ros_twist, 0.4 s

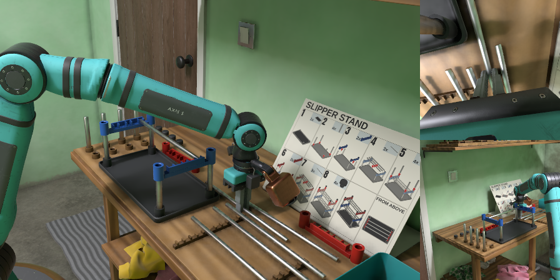R 775 -115 23, 0 0 -100, 93 36 0, 11. Base. Camera 428 -1048 671, 23 88 -41, 97 -25 2

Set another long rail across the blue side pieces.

twist: {linear: {x: 0.001, y: 0.026, z: 0.162}, angular: {x: 0.00, y: 0.00, z: 0.00}}
gripper: {position: 0.000}
cmd_vel: {linear: {x: 0.000, y: 0.000}, angular: {z: 0.000}}
